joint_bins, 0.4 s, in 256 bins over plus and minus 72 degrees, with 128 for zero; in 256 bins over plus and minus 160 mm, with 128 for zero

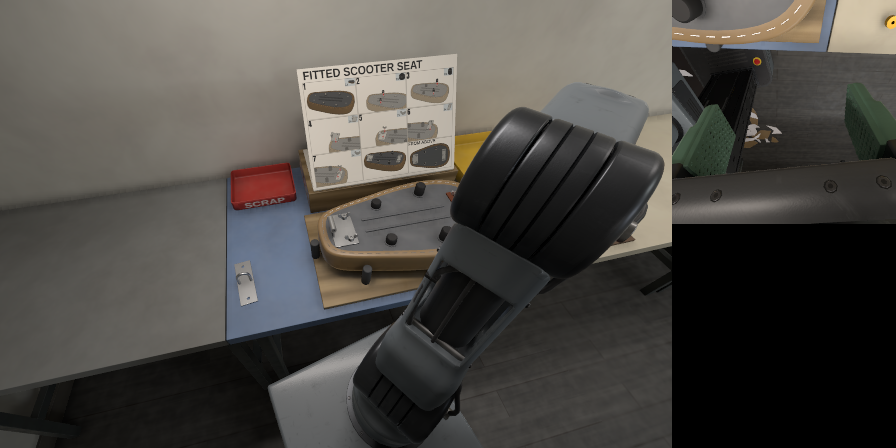R joints 68 7 102 0 71 -68, 213 -375 228, 0 0 -100, 0 -100 0, 94. Torso joints 456. Base. Camera 12 133 647, 58 -28 -77, -43 -90 0

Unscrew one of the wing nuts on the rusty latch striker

128 128 128 128 128 128 255 128 135 128 129
